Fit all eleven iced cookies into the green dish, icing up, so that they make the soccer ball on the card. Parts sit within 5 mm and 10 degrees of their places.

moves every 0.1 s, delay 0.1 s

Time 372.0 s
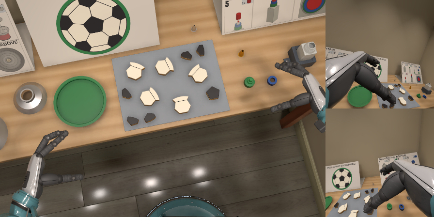C576 R579759327422559520516487598096t515488623i521606624m504606625e622765228 L444758282580543542532529410096t515512623i521394624m504394625e451770184

hold
R500490500
R500474501
R500463502
R500461501
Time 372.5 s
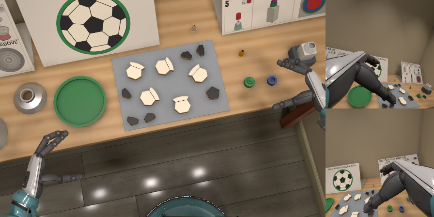C576 R579749327422559520516487598096t515488623i521606624m504606625e625764233 L444758282580543542532529410096t515512623i521394624m504394625e451770184

R500461501
R500461501
R500470501
hold
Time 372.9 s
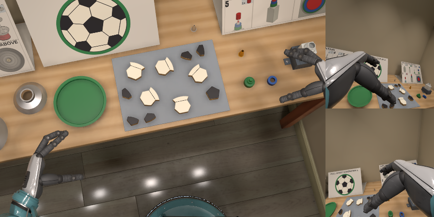C576 R579735328422559520516487598096t515488623i521606624m504606625e629760241 L444758282580543542532529410096t515512623i521394624m504394625e451770184

R499497500
hold
R500500500
B501499500
B506492500
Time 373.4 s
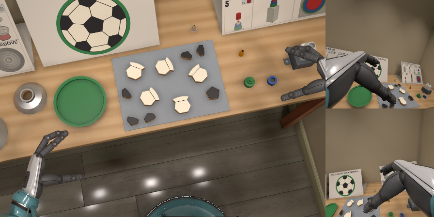C576 R579733328422559520516487598096t515488623i521606624m504606625e630759243 L444758282580543542532529410096t515512623i521394624m504394625e451770184

B514480500
B522468500
B528459499
B531455499
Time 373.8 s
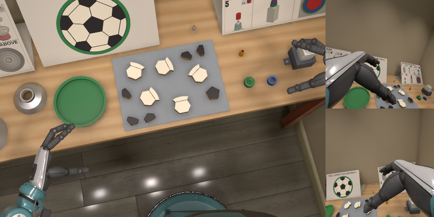C576 R588733337422559520516487598096t515488623i521606624m504606625e640759254 L452758291580543542532529410096t515512623i521394624m504394625e462770196

B530457500
B526463500
B519472500
B510485500
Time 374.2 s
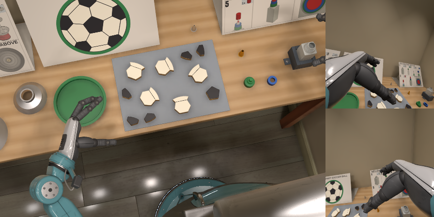C576 R603734353422559520516487598096t515488623i521606624m504606625e654759269 L468758307580543542532529410096t515512623i521394624m504394625e476770211

hold
hold
hold
hold
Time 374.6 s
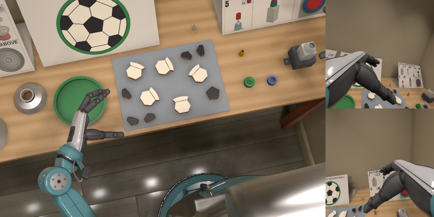C576 R604733354422559520516487598096t515488623i521606624m504606625e655759270 L469758308580543542532529410096t515512623i521394624m504394625e476770211

hold
hold
hold
hold
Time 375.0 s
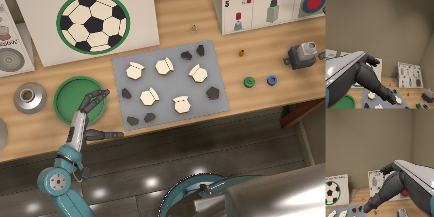C576 R605733354422559520516487598096t515488623i521606624m504606625e655759270 L469758309580543542532529410096t515512623i521394624m504394625e476770211

hold
hold
R500503500e502502499 L500504500e497502497
R500510500e505506499 L500510500e493506494
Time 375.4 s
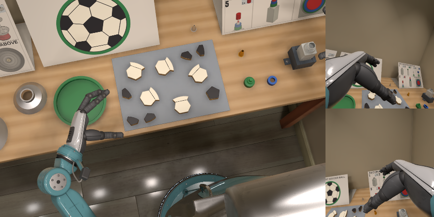C576 R605734355422559520516487598096t515488623i521606624m504606625e655759270 L469758309580543542532529410096t515512623i521394624m504394625e476770211

R500517500e507512499 L500516500e492512493
R500522500e506517498 L500521500e493516494
R500526501e504520496 L500526500e495518494
R500526501e503520497 L500527500e496518495
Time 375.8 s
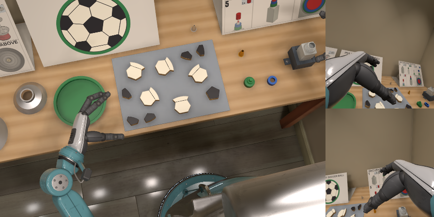C576 R605740355422559520516487598096t515488623i521606624m504606625e657763269 L469764309580543542532529410096t515512623i521394624m504394625e474774209

R500525500e503520498 L500525500e496518496
R500522500e503519499 L500522501e496519497
R500521500e503519500 L500522500e497519498
R500521500e503519500 L500521500e497519498
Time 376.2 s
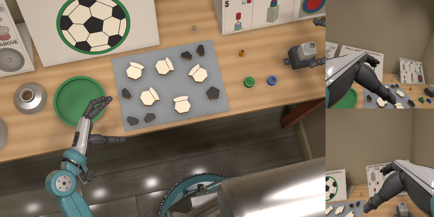C576 R605751355422559520516487598096t515488623i521606624m504606625e659772268 L469775309580543542532529410096t515512623i521394624m504394625e472782207

R500522500e503519500 L500521500e497519498
R500521500e503519501 L500520500e497519498
R500521500e503520501 L500521500e497519498
R500522500e502520500 L500522500e497519498
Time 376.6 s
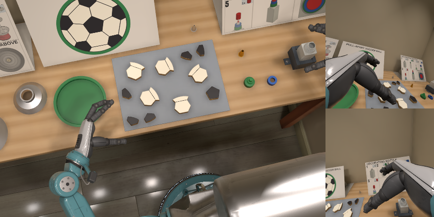C576 R605760355422559520516487598096t515488623i521606624m504606625e660780267 L469784309580543542532529410096t515512623i521394624m504394625e471790206

R500522500e503520500 L500522500e498518498
R500521500e503519500 L500521500e497518498
R500518499e504518502 L500518500e496517498
R500512499e505514503 L500512500e495515498
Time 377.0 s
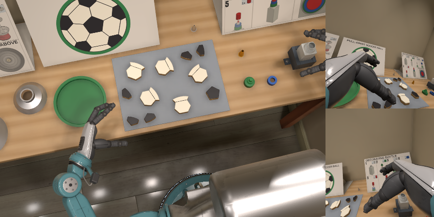C576 R605769355422559520516487598096t515488623i521606624m504606625e661789267 L469793309580543542532529410096t515512623i521394624m504394625e470798205

Re505506502 L500505499e496507498
Le498501498
hold
hold
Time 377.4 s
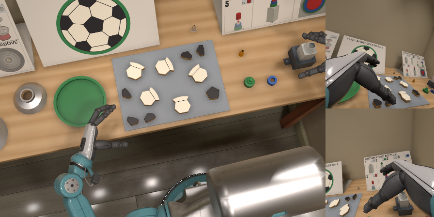C576 R605772355422559521516487598096t515488623i521606624m504606625e663792268 L469796309580543542532529410096t515512623i521394624m504394625e468802204

hold
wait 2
Li499500500m500513500
Li496500500m500539491
Li495500500m501556468
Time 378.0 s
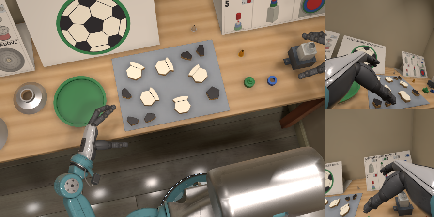C576 R605772355422559520516487598096t515488623i521606624m504606625e663792268 L469796309580543542532529410096t515512623i521394624m504402625e468802204

Li495500500m502547454
Lm502523460
hold
Lm500501492
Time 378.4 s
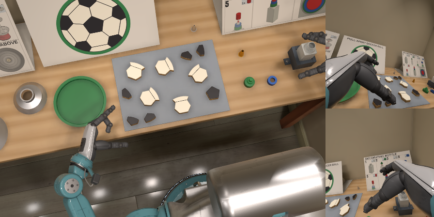C576 R605772355422559520516487598096t515488623i521606624m504606625e663792268 L469796309580543542532529410072t515512623i515395624m506455582e468802204

hold
hold
hold
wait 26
L509504510499501500500t500495502i500511502
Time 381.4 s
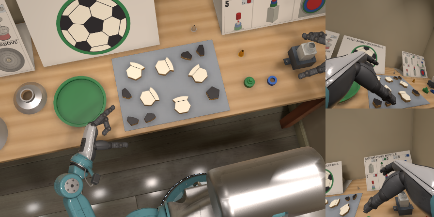C576 R605772355422559520516487598096t515488623i521606624m504606625e663792268 L469796309580543542532529410072t515512623i515395624m506456574e468802204

L518509521497501501500t500489502i500516502
L526513532496502501500t500488501i500516501
L531515537496502501500t500488500i500511500
L533516540495502501500i500510500
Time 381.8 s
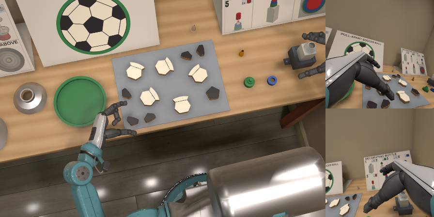C576 R605772355422559520516487598096t515488623i521606624m504606625e663792268 L478801318581545538530526408054t515503625i515411626m506456574e467804210

L534516541495502501500i500504500
L534517541495502501500t500498498i500504500e510511541
L534517541495502501500t500493500i500503500e515510542
L534517541495502501500t500497500i500504499e515508543
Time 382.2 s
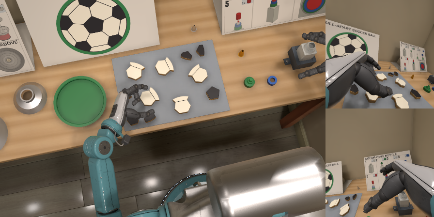C576 R605772355422559520516487598096t515488623i521606624m504606625e663792268 L494809337581549531526518405041t515494624i515419626m506456574e470809230

L534517541495502502500t500484500i501516498m501500498e516505543
L534517541495502502500t500497500i500500499m501500500e515501543
L535516541495503501500t500497500i500496501e505496542
L535517540495503501500m500500501e497491542
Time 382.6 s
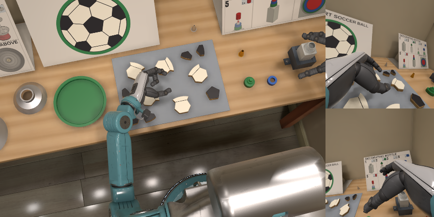C576 R605772355422559520516487598096t515488623i521606624m504606625e663792268 L509816354582552524521512403031t515486625i515423625m507456574e475810248

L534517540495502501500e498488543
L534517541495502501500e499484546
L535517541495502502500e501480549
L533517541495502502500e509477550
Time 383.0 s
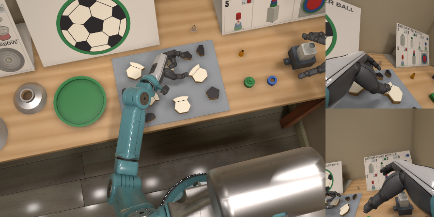C576 R605772355422559520516487598096t515488623i521606624m504606625e663792268 L524823371582555517517505402033t515486625i515420626m506456574e474803268

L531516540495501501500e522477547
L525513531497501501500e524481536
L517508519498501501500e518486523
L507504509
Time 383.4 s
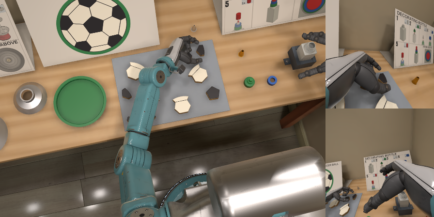C576 R605772355422559520516487598096t515488623i521606624m504606625e663792268 L534828383581557512514501401033t515486625i515420626m506456574e481796281

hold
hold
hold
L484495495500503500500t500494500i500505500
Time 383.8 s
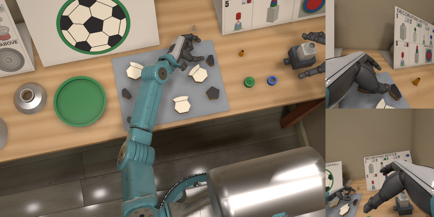C576 R605772355422559520516487598096t515488623i521606624m504606625e663792268 L535829384581557512514500401033t515486625i515420626m506456574e483794284

L469491490500506500500
L466497489500506500500t500494500i500505500
L474506491500505500500t500496499i500505499
L486507495500503499500t500489498i501511498m500500498
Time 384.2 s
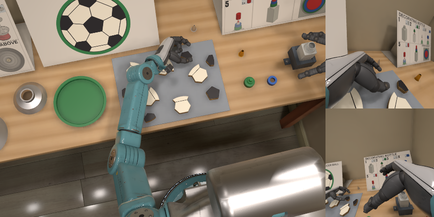C576 R605772355422559520516487598096t515488623i521606624m504606625e663792268 L523828380582558506507500400024t516480625i515426626m506456574e475794282

Lt499500500i500501500m499500500
L500501500500501500500m500500501
Lt500505501
hold
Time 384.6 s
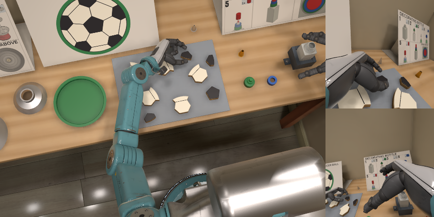C576 R605772355422559520516487598096t515488623i521606624m504606625e663792268 L521829379582557505505500400022t515479624i515428625m506457574e475794282

hold
L502505503
L504511505
L503514504499501500500
L501514502
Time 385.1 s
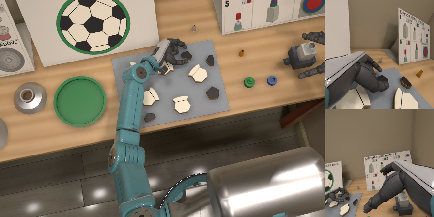C576 R605772355422559520516487598096t515488623i521606624m504606625e663792268 L522831380582557504505500400023t515480625i515427626m507456575e477793284

L500512500
L500509500
hold
L500502500
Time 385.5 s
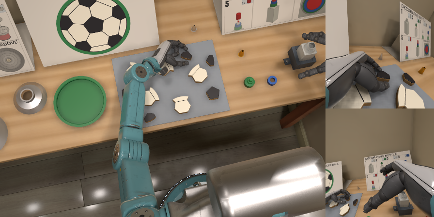C576 R605772355422559520516487598096t515488623i521606624m504606625e663792268 L523836381582557503504500400023t516480625i515427626m507456575e480792286

Li499499500
hold
Lt498499500
L500500500i499498500
L500498500
L500497500
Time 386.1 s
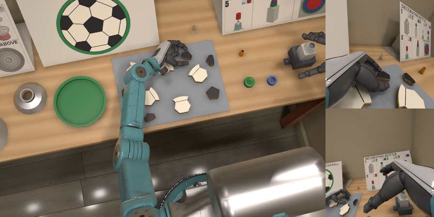C576 R605772355422559520516487598096t515488623i521606624m504606625e663792268 L523836381582557503504500400024t515480625i515427626m507456575e480792286

hold
Lt501500500i500501500
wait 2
L499499500t500493500i500506500
Lt500488500i501511500
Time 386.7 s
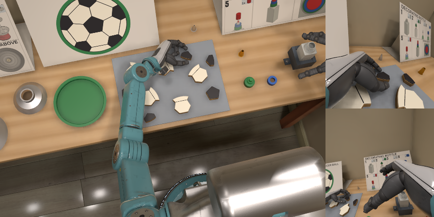C576 R605772355422559520516487598096t515488623i521606624m504606625e663792268 L523835381582557503504500400023t515479625i515427626m507456575e479792286

Lt500496499i501504499m500500499
Lt501494499i501507499m500500497
Lt500495498
L500498500i500506499m500500497
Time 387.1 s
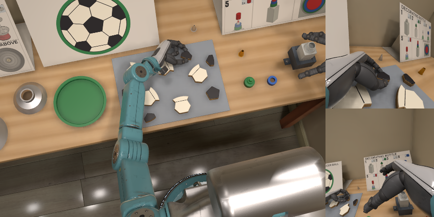C576 R605772355422559520516487598096t515488623i521606624m504606625e663792268 L522835381582557503504500400012t515472624i516434625m507456573e479792286

L500489500m500500497
L498481498500499500500m500500497
L488478491500495500500t501495499m500500497
L476480482500490500500m500500497
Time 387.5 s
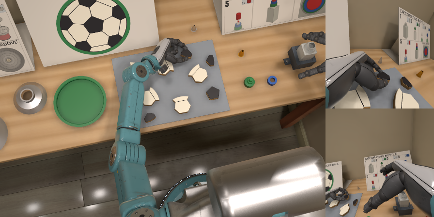C576 R605772355422559520516487598096t515488623i521606624m504606625e663792268 L522830380582557504506500400012t515472624i515434625m507456569e477793284

L465488473500486500500
L459495468500483499500
L455499466500482499500
L455499465500482499500
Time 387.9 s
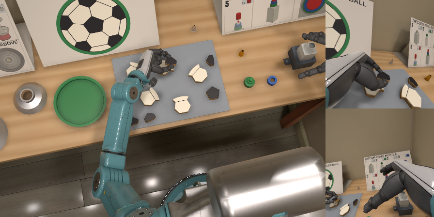C576 R605772355422559520516487598096t515488623i521606624m504606625e663792268 L503825368578558525531500405012t515472624i515435625m507456567e462802261

L455500465500481500500
L455500466500481500500
L454500466500481499500
L454501466500481499500
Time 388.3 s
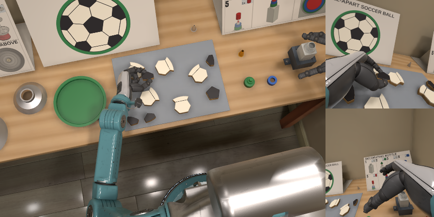C576 R605772355422559520516487598096t515488623i521606624m504606625e663792268 L486825356570558543553500415012t515472624i515435625m507456567e460805245

L455501466500481500500
L455501466500481500500
L455501466500481500500
L455502467500481500500
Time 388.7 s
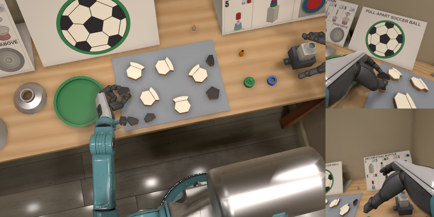C576 R605772355422559520516487598096t515488623i521606624m504606625e663792268 L466825342555557560574500432012t515472624i515435625m507456567e464807226

L455505467499481500500
L457509468499482500500
L467511475500486499500
L479511484500490499500
